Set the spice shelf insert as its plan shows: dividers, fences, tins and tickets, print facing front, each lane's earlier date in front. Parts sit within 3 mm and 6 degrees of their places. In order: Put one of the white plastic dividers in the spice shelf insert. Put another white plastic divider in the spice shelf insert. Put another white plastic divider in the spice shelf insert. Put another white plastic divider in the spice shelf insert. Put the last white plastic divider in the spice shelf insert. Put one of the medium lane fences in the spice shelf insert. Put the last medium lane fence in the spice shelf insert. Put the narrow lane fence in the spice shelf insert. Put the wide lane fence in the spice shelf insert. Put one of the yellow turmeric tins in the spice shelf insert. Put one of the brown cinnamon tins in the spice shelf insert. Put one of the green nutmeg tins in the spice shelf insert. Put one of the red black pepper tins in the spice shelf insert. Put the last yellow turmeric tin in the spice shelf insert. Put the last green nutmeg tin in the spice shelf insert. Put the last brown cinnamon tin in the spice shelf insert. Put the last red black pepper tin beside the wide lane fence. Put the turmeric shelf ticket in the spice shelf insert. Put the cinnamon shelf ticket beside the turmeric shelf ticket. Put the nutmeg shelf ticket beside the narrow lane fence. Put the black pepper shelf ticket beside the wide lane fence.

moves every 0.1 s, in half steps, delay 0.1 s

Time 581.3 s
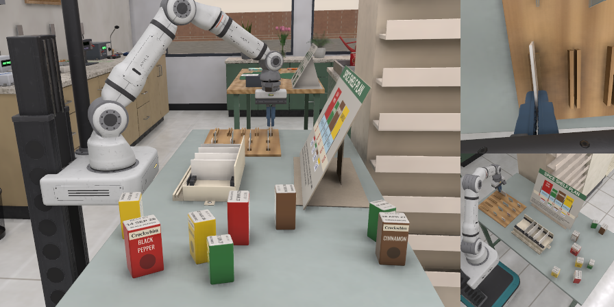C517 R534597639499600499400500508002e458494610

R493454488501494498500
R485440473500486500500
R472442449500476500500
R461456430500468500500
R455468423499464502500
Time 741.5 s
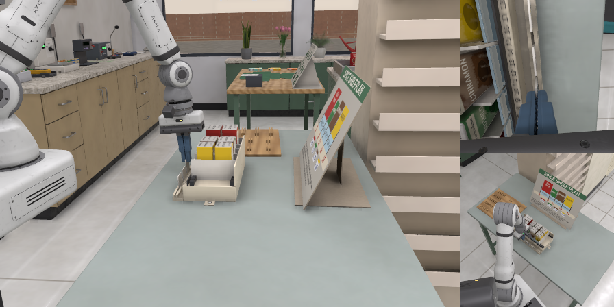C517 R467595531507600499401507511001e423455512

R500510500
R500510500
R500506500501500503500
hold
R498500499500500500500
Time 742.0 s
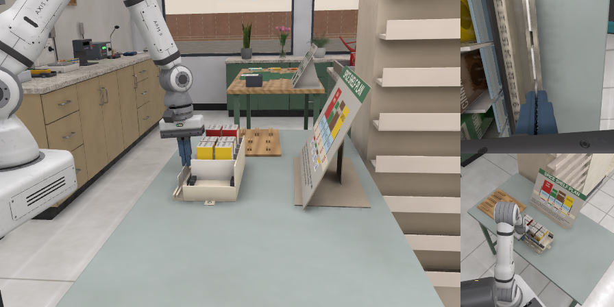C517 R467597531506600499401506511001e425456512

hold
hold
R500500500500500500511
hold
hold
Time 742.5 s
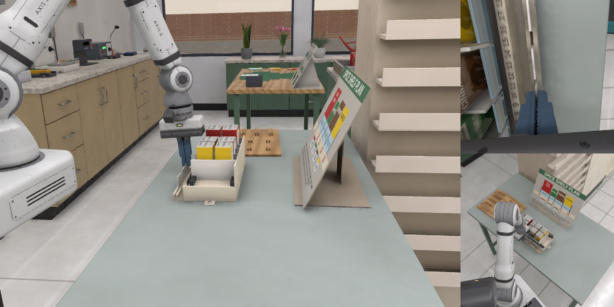C517 R467597531507600499401507510006e424456512

hold
hold
hold
R500498500
R500488500
R500472500
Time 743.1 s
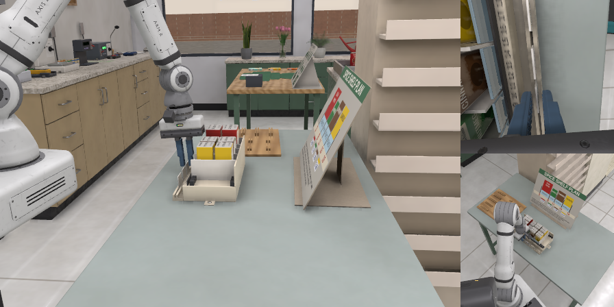C517 R467596531507600499401507510012e424455512

R499448502
R501426506
R509412518499500502500
R518408534501500503506
R529422556501498503500
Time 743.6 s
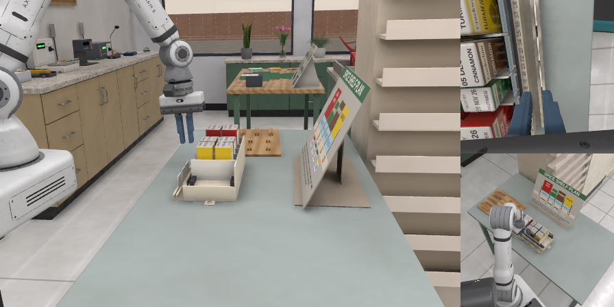C517 R470574536506600499401506510017e412447507

R539442575501498503500
R547470588499498504500
R552492594
R551508595501498503500
R548518596502498504500
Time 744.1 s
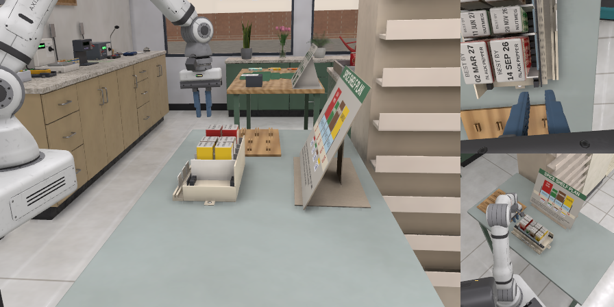C517 R483569560503600499400503508018e418454517

R549526594
R549534592501500503500
R546540585501498503500
R540548576
R531556560
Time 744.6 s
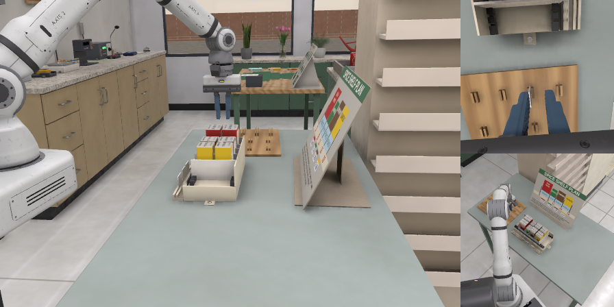C517 R494578581500600499400500508018e431472533

R522560542502500501500
R513550523
R506534509
R502516501
hold
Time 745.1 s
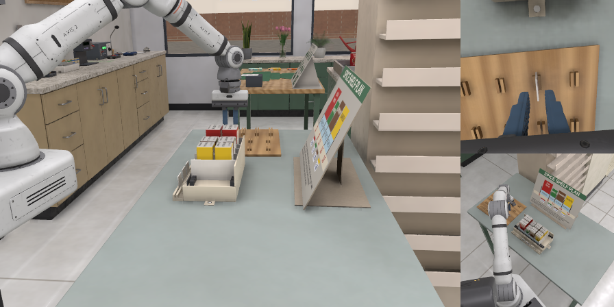C517 R497590588499600499400499507018e436482539

hold
hold
R500504500
R500512500
R500522500
R499530502
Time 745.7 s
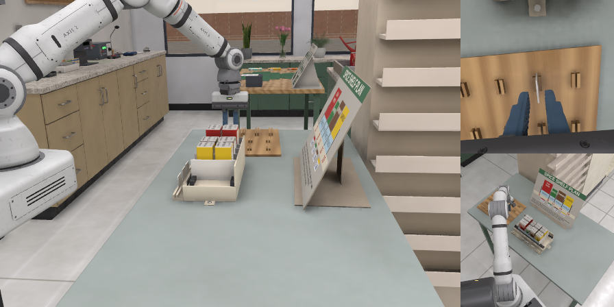C517 R498592588499600499400499508018e436483539

R499526502
R500516500501500498500
R501508498
hold
R500500500
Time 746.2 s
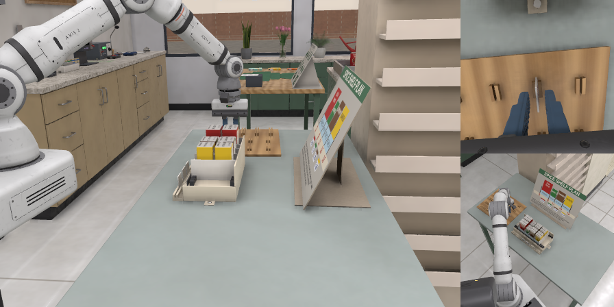C517 R498597588500600500400500508018e437485540

R500498500500500500482
R498498499
hold
hold
R500500500
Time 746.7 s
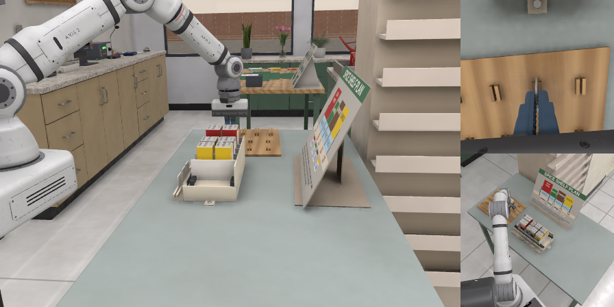C517 R497596588500600500400500508001e437485540

hold
R500498500
R500490500
R498476499
R494456491
R486442481
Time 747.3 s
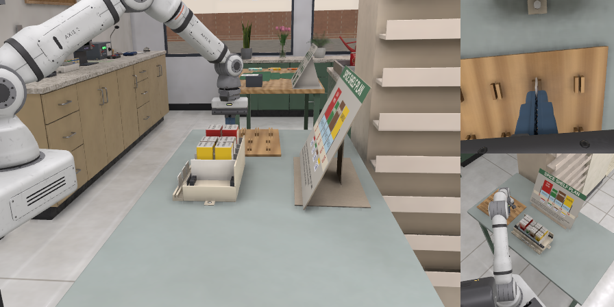C517 R497591587500600500400500508001e436482538

R471442458499500497500
R455450438
R444458426499502497500
R442466422499502497500
R442472419498502496500
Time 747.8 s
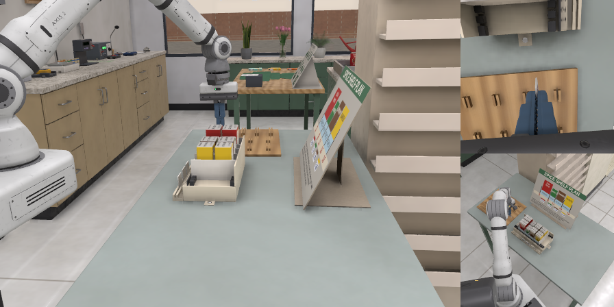C517 R487580573503600500400503508001e425463527

R442476419498502496500
R443484417499502497500
R444496418499502497500
R454520425
R467542439498500499500
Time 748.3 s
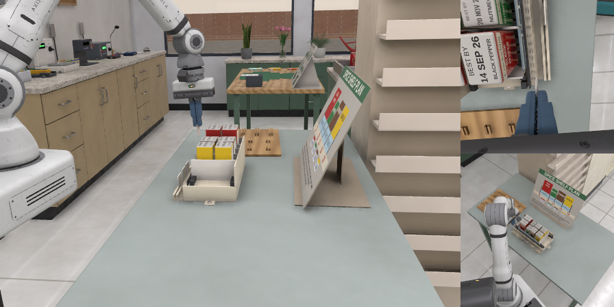C517 R471576551506600500401506510001e414450515

R482558459498500499500
R494562477
R502548489
R503532495
R503514499
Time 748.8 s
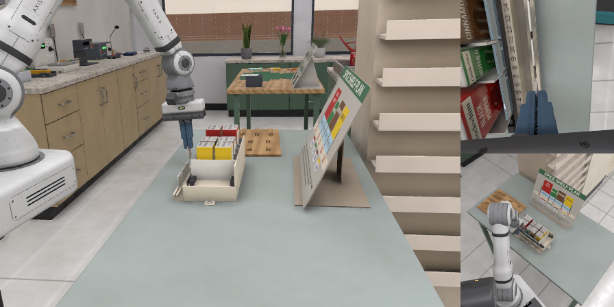C517 R468590543507600499401507510001e420454516

hold
R500500500
hold
hold
R501506498499500497500
R503512499
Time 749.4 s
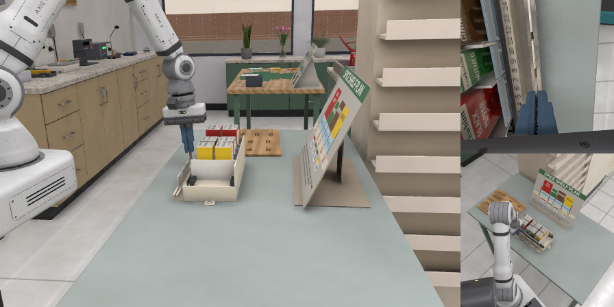C517 R468592543508600499401508510001e421455517

R503516499500500500500
R501516498
R498514499
R497512501501500503500
R500510500
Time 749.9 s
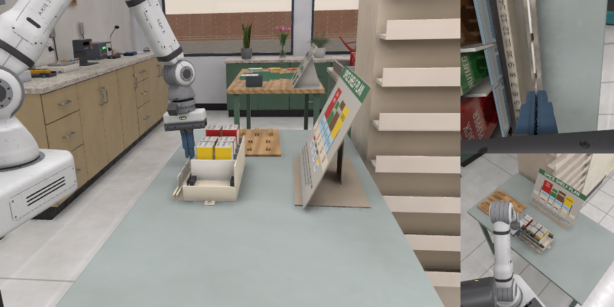C517 R469596543507600499401507510001e423457518

R500510500
R500506500
hold
hold
R500502500500500500511
hold
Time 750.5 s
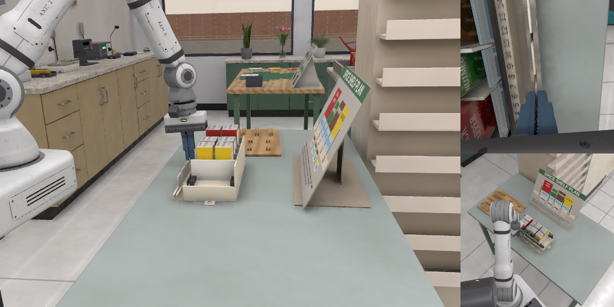C517 R469596543507600499401507510001e424458519

hold
hold
R500494500
R500484500
R497466501
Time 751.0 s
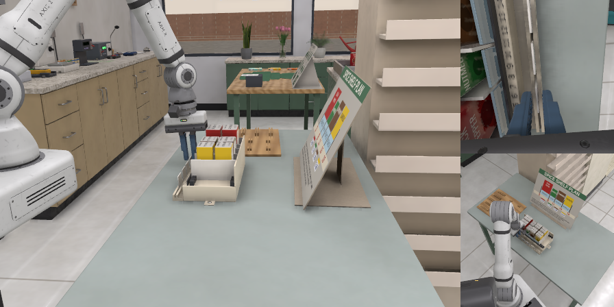C517 R469594543507600499401507510012e423457518

R493446500
R484430501500500500540
R476424500500500500540
R472422502500500500540
R471422504499500502540
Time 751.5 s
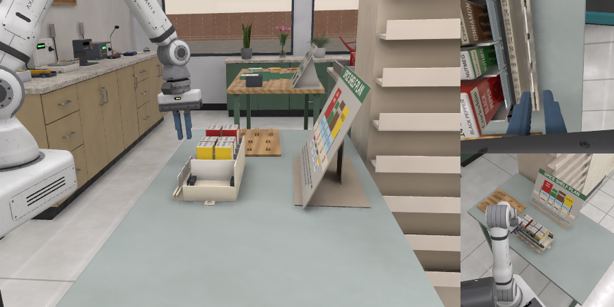C517 R464577543507600499401507510023e410447511

R472424502499500502540
R473428501500500500538
R477442501
R484460501
R493478503
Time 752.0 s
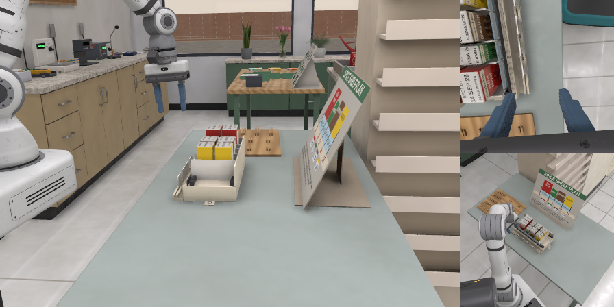C517 R457560544507600499401507510065e396440504

hold
hold
hold
hold
hold
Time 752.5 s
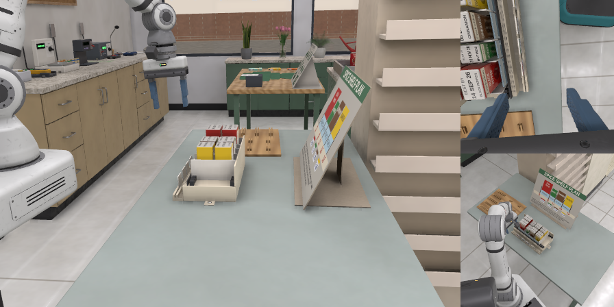C517 R457559544507600499401507510070e396440503

hold
hold
hold
hold
hold
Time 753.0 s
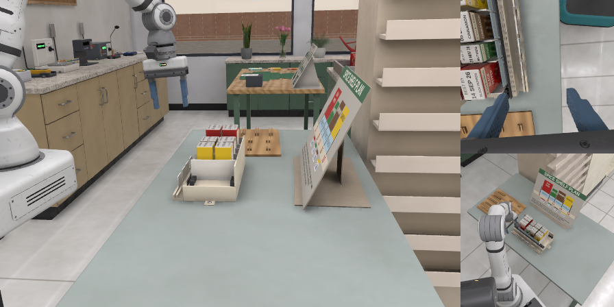C517 R457559544507600499401507510070e396440503

done
